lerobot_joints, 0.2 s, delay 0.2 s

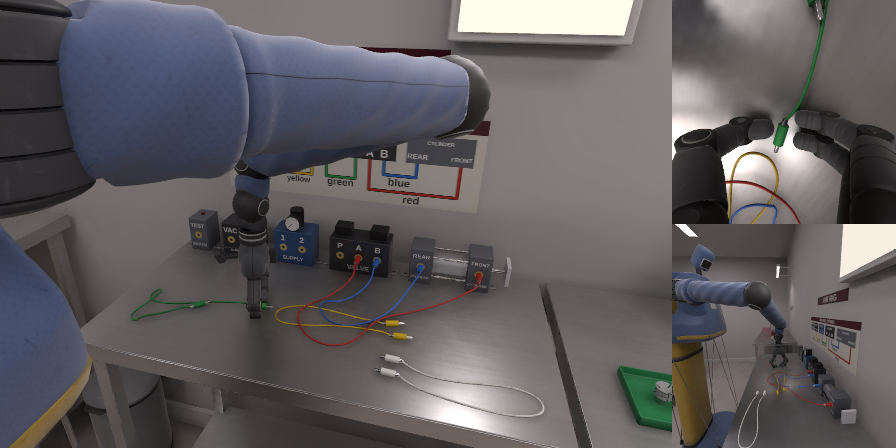R joints 85 33 -111 108 -68 -11 143, 659 -134 2, -1 1 -100, 94 35 0, 23, tips 0 -23 158, 15 22 160, -15 22 160. Torso joints 879. Base. Camera -143 -530 636, 88 23 -43, 25 -97 1
{"j1.pos": 84.7, "j2.pos": 33.5, "j3.pos": -111.5, "j4.pos": 108.1, "j5.pos": -67.6, "j6.pos": -11.3, "j7.pos": 142.7, "grip.pos": 15, "thumb_x.pos": 0.0, "thumb_y.pos": -23.1, "thumb_z.pos": 158.1, "index_x.pos": 15.2, "index_y.pos": 21.6, "index_z.pos": 159.8, "middle_x.pos": -15.2, "middle_y.pos": 22.2, "middle_z.pos": 159.8, "t1.pos": 879.4, "forward.pos": 0.0, "left.pos": 0.0, "turn_left.pos": 0.0}

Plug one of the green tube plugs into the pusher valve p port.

{"j1.pos": 84.4, "j2.pos": 33.5, "j3.pos": -111.5, "j4.pos": 107.8, "j5.pos": -67.3, "j6.pos": -11.5, "j7.pos": 142.5, "grip.pos": 11, "thumb_x.pos": 0.0, "thumb_y.pos": -18.9, "thumb_z.pos": 159.1, "index_x.pos": 15.2, "index_y.pos": 17.4, "index_z.pos": 160.5, "middle_x.pos": -15.2, "middle_y.pos": 17.8, "middle_z.pos": 160.2, "t1.pos": 879.1, "forward.pos": 0.0, "left.pos": 0.0, "turn_left.pos": 0.0}
